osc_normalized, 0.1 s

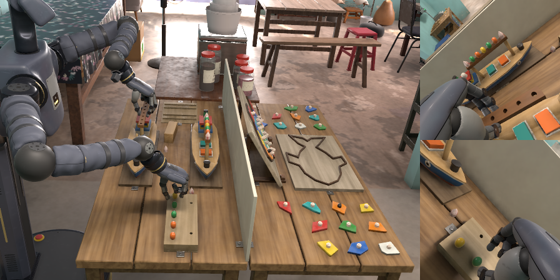R 531 -328 80, 0 0 -100, 98 18 0, 16, tips 15 25 124, 15 69 125, 6 43 74, -10 40 66, -21 39 59. L 429 36 200, 0 0 -100, -100 8 0, 15, tips 15 -31 124, 24 -60 126, 6 -61 125, -10 -42 56, -22 -42 51. Camera 467 -1463 914, 13 87 -48, 99 -11 6

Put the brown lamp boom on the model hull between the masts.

[0.000, 0.000, 0.000, 0.000, 0.000, 0.000, 0.66, 0.000, 0.000, 0.000, 0.000, 0.000, 0.000, 0.000, 0.000, 0.000, 0.000, 0.000, 0.000, 0.000, 0.000, 0.000, -0.036, -0.073, -0.004, 0.000, 0.000, 0.000, 1.00, 0.000, 0.000, 0.000, 0.000, 0.000, 0.000, 0.000, 0.000, 0.000, 0.000, 0.000, 0.000, 0.000, 0.000, 0.000]
